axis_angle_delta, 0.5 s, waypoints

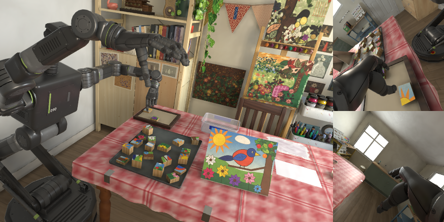R 749 -244 551, 63 8 -77, 76 15 63, 96, tips 15 -12 123, 21 106 124, 4 106 125, -13 107 122, -28 104 102. L 362 508 72, 0 1 -100, -25 97 1, 34, tips 15 -13 125, 15 -80 126, 6 -44 74, -10 -42 63, -22 -40 59. Base. Camera 961 -781 702, -31 86 -41, 91 39 12

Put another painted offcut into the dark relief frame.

right position: 0.0 0.0 0.0; rotation: -0.12 0.95 0.29 0.1; thumb: 0.0 0.0 0.0; index: 0.0 0.0 0.0; middle: 0.0 0.0 0.0; ring: 0.0 0.0 0.0; little: 0.0 0.0 0.0
left position: 9.7 -16.5 0.0; rotation: -0.06 -0.02 1.00 11.6; gripper: 3.4; thumb: 0.0 0.0 0.0; index: 0.0 0.0 0.0; middle: 0.0 0.0 0.0; ring: 0.0 0.1 0.2; little: 0.1 0.0 0.0
base: 0.0 0.0 0.0
